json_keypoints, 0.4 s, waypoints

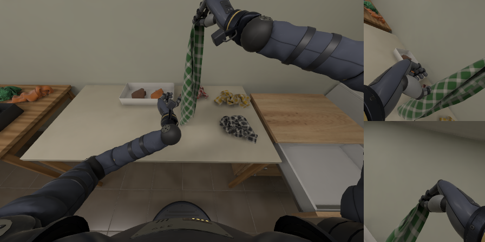R 662 -54 1372, 73 47 -50, 41 27 87, 0, tips 12 45 124, 22 50 125, 3 51 127, -13 47 121, -28 49 109. L 578 33 1109, 86 -48 -17, -49 -87 -1, 30, tips 15 -26 124, 21 -70 125, 4 -70 125, -13 -71 122, -28 -73 109. Base. Head 0 50. Camera 127 0 1473, 64 0 -77, 0 -100 0
{"right": {"points": [574.4, -110.7, 1431.3, 657.5, -56.6, 1363.0, 665.8, -51.1, 1380.3], "thumb": [12.4, 45.0, 124.1], "index": [21.7, 49.7, 125.5], "middle": [3.0, 50.8, 127.2], "ring": [-12.8, 47.1, 121.5], "little": [-27.7, 49.0, 109.4]}, "left": {"points": [474.7, 91.0, 1129.4, 565.4, 11.3, 1108.4, 589.9, 54.4, 1108.9], "thumb": [15.2, -25.7, 124.0], "index": [21.2, -70.0, 125.1], "middle": [4.0, -70.5, 125.3], "ring": [-12.8, -71.3, 121.8], "little": [-27.5, -72.8, 108.8]}, "base": [0.0, 0.0, 0.000], "head": [-0.001, 0.875]}

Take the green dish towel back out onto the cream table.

{"right": {"points": [574.1, -110.5, 1431.6, 657.3, -56.4, 1363.3, 665.5, -50.9, 1380.6], "thumb": [20.2, 83.7, 101.4], "index": [18.3, 27.0, 113.6], "middle": [5.4, 35.3, 118.8], "ring": [-12.7, 47.8, 121.5], "little": [-27.8, 49.0, 109.4]}, "left": {"points": [471.1, 45.2, 1129.6, 569.4, -25.9, 1111.6, 589.6, 19.6, 1111.7], "thumb": [15.1, -24.7, 124.0], "index": [21.2, -69.4, 126.1], "middle": [4.0, -69.7, 125.3], "ring": [-12.8, -70.5, 121.9], "little": [-27.4, -72.2, 108.8]}}
